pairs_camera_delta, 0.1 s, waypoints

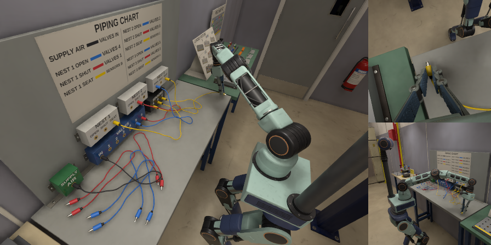R 252 -208 1230, 23 82 53, -48 57 -67, 14. Base. Camera 696, 8 -74 -67

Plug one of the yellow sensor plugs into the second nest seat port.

position x=-7 y=-10 z=-50 rotation rx=+0.6 ry=-5.1 rz=-4.6 grip=-14 | base forward=+0 left=+0 turn_left=+0.0
